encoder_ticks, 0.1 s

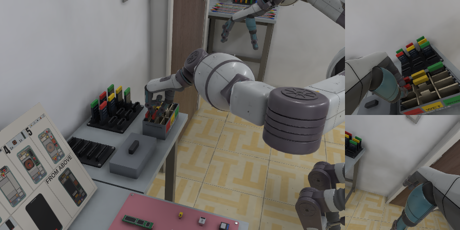R joints 140 36 -81 130 72 -98 91, 601 -5 240, 0 0 -100, 100 0 0, 119, tips 21 -14 152, 30 130 154, 6 130 155. L joints -5 101 36 124 48 -65 79, 692 461 96, 14 5 -99, -90 -41 -15, 0, tips 22 -47 153, 24 -71 155, 9 -55 79. Torso joints 286. Base. Camera 84 1313 738, 45 -72 -53, -83 -55 4
3637,2459,1126,3522,2872,935,3080,119,21,-14,152,30,130,154,6,130,155,1987,3196,2457,3459,2598,1307,2947,0,22,-47,153,24,-71,155,9,-55,79,286,0,0,2048

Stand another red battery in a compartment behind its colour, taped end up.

3637,2459,1126,3521,2872,935,3080,119,21,-14,152,30,130,154,6,130,155,1985,3196,2456,3459,2596,1309,2949,0,22,-48,153,24,-70,155,9,-55,79,286,0,0,2048
